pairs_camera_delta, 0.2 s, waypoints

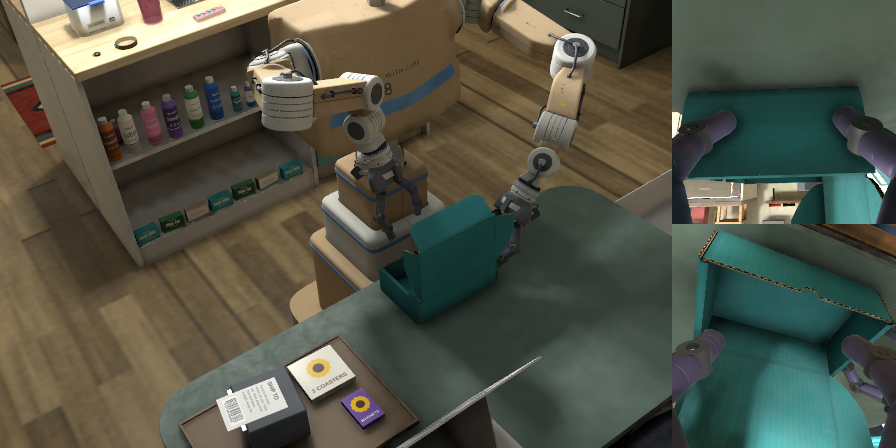R 145 -5 1628, 37 84 39, 62 -54 57, 79, tips 0 -48 146, 0 47 147. L 333 64 1699, -49 84 23, 53 50 -68, 66, tips 0 42 146, 0 -41 146. Base. Camera 1196, -9 -77 -64

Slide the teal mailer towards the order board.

R: position x=+0 y=+0 z=+0 grip=+1 thumb thumb_x=+0 thumb_y=+0 thumb_z=+0 index index_x=+0 index_y=+0 index_z=+0 | L: position x=-25 y=+7 z=-5 rotation rx=-0.7 ry=-2.8 rz=-2.0 grip=+1 thumb thumb_x=+0 thumb_y=+0 thumb_z=+0 index index_x=+0 index_y=+1 index_z=+0 | base forward=+0 left=+0 turn_left=+0.0
